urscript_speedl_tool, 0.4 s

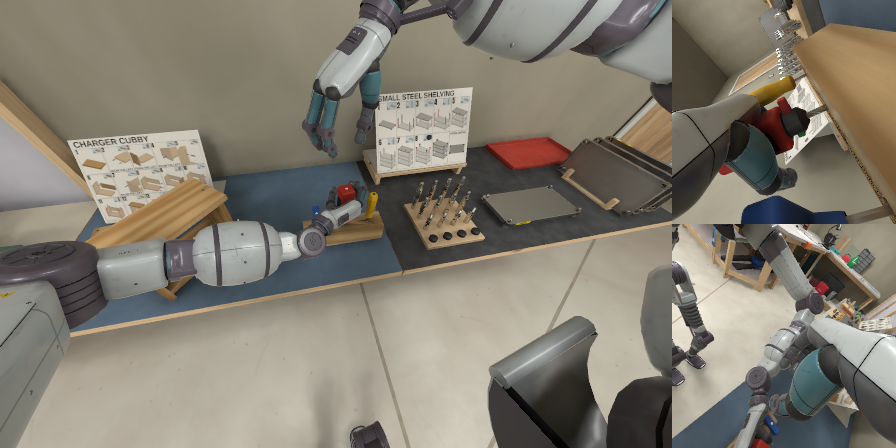R 18 218 393, 0 100 2, -83 1 -56, 46, tips 22 25 153, 30 92 154, 6 91 154. L 26 497 576, -6 1 100, -99 13 -7, 37, tips 22 -29 153, 30 -86 154, 6 -87 154. Base. Head -22 49. Camera 1430, 0 76 65, 100 0 0

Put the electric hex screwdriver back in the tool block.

speedl(in_tool([0.000, 0.000, 0.000, 0.00, 0.00, 0.00]), a=5) # right
rq_move(156) # right
set_thumb([0.000, 0.000, 0.000]) # right
set_index([0.000, 0.000, 0.000]) # right
set_middle([0.000, 0.000, 0.000]) # right
speedl(in_tool([-0.073, -0.014, -0.017, 0.00, 0.00, 0.00]), a=5) # left
rq_move(175) # left
set_thumb([0.000, 0.000, 0.000]) # left
set_index([0.000, 0.000, 0.000]) # left
set_middle([0.000, 0.000, 0.000]) # left
set_base([0.000, 0.000, 0.000])
set_head([0.00, 0.00])
